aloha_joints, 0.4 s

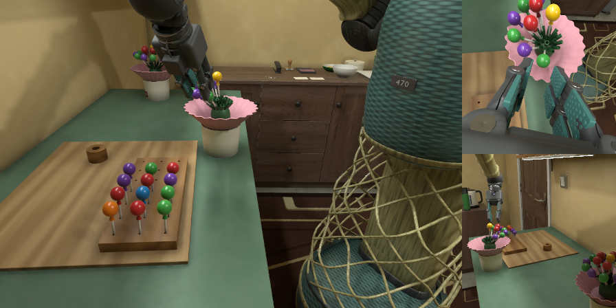R joints 139 8 23 99 -35 -87 -5, 654 -188 216, -47 -43 -77, -65 76 -2, 29. Torso joints 616. Camera 917 392 380, -46 -76 -46, -86 51 2
[2.418, 0.144, 0.404, 1.723, -0.605, -1.514, -0.085, 0.26, 0.616]

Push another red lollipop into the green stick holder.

[2.423, 0.202, 0.476, 1.743, -0.682, -1.310, -0.142, 0.26, 0.615]
